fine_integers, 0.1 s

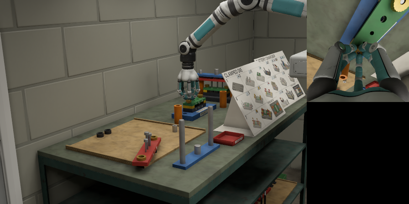R 743 -57 98, 1 0 -100, -95 31 -1, 15, tips 0 -18 147, 17 -5 147, 15 12 146, -2 10 142, -10 -4 142. Base. Camera -250 1588 544, 58 -78 -23, -81 -59 -4
74315,-5674,9810,-18440,25334,-90,1539,0,-1800,14670,1651,-548,14658,1474,1218,14637,-243,966,14227,-1016,-427,14239,0,0,0

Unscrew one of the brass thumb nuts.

74026,-5347,8923,-18380,25398,18,2501,0,-1799,14675,1723,-548,14690,1074,1918,14737,-1343,1766,14827,-2216,-627,14839,-9,-1,3
